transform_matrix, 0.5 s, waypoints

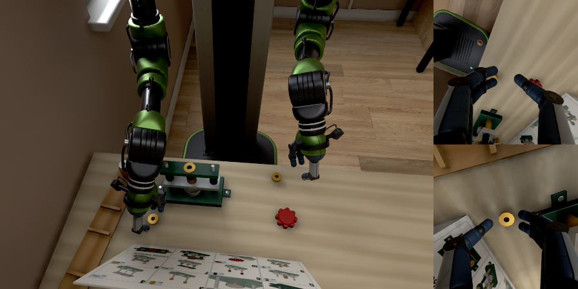R 509 -168 780, 0 0 -100, -97 26 0, 43, tips 0 -31 145, 12 29 147, -12 29 147. L 360 219 838, 0 0 -100, 93 38 0, 28, tips 0 23 145, 12 -22 146, -12 -22 147. Base. Camera 817 53 1542, -59 -8 -80, -10 99 -2
right matrix: -0.259 -0.966 0.002 0.509 -0.966 0.259 0.002 -0.168 -0.002 -0.001 -1.000 0.780; gripper: 0.043; thumb: 0.000 -0.031 0.145; index: 0.012 0.029 0.147; middle: -0.012 0.029 0.147
left matrix: -0.375 0.927 0.001 0.360 0.927 0.375 0.004 0.219 0.003 0.002 -1.000 0.838; gripper: 0.028; thumb: 0.000 0.023 0.145; index: 0.012 -0.022 0.146; middle: -0.012 -0.022 0.147
base: 0.000 0.000 0.000

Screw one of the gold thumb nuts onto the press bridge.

right matrix: -0.259 -0.966 0.002 0.508 -0.966 0.259 0.002 -0.168 -0.002 -0.002 -1.000 0.769; thumb: 0.000 -0.030 0.145; index: 0.012 0.029 0.146
left matrix: -0.375 0.927 0.001 0.360 0.927 0.375 0.003 0.219 0.003 0.002 -1.000 0.838; index: 0.012 -0.021 0.146
